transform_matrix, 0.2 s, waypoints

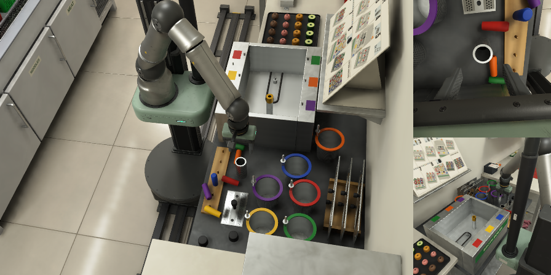R 293 389 161, 0 0 -100, -1 -100 0, 64. Base. Camera 1207 606 1501, -56 -21 -80, -21 97 -11
matrix: 1.000 -0.012 -0.003 0.293 -0.012 -1.000 0.002 0.389 -0.003 -0.002 -1.000 0.161; gripper: 0.064
base: 0.000 0.000 0.000

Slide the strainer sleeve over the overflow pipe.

matrix: 1.000 -0.006 0.001 0.302 -0.006 -1.000 -0.002 0.386 0.001 0.002 -1.000 0.135
base: 0.001 0.000 0.000
